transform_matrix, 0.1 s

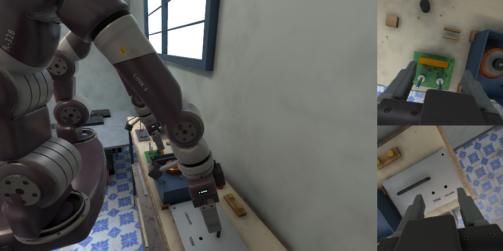R 373 -289 1003, 29 -9 -95, -31 -95 -1, 61. L 364 182 941, 32 0 -95, 2 -100 1, 82. Base. Camera 196 -556 1336, 36 85 -38, 93 -37 5
right matrix: 0.907 -0.305 0.291 0.373 -0.293 -0.952 -0.085 -0.289 0.303 -0.008 -0.953 1.003; gripper: 0.061
left matrix: 0.947 0.020 0.320 0.364 0.022 -1.000 -0.002 0.182 0.319 0.009 -0.948 0.941; gripper: 0.082
base: 0.000 0.000 0.000

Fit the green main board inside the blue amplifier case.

right matrix: 0.907 -0.305 0.290 0.374 -0.293 -0.952 -0.086 -0.289 0.303 -0.007 -0.953 1.002
left matrix: 0.950 0.028 0.310 0.361 0.026 -1.000 0.009 0.196 0.311 0.000 -0.951 0.933
